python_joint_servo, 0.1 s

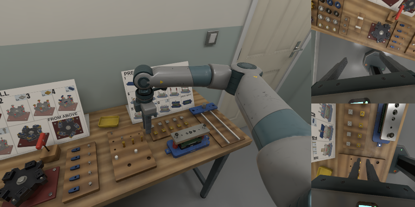R joints 88 39 -88 110 -91 92 -17, 565 -176 931, -1 -1 -100, -100 3 1, 23. L joints 113 76 -81 128 -65 111 -98, 391 402 1125, 0 0 -100, 41 -91 0, 128. Torso joints 681. Base. Camera 135 -33 1420, 73 -31 -61, -39 -92 0
right.servo_j([1.539, 0.679, -1.540, 1.924, -1.589, 1.600, -0.298])
right.gripper.move(0.023)
left.servo_j([1.967, 1.319, -1.408, 2.232, -1.137, 1.931, -1.719])
left.gripper.move(0.128)
torso.move(0.681)
base.move(0.000, 0.000, 0.000)

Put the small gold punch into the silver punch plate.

right.servo_j([1.506, 0.622, -1.554, 1.879, -1.632, 1.571, -0.287])
left.servo_j([1.968, 1.320, -1.407, 2.233, -1.135, 1.930, -1.718])
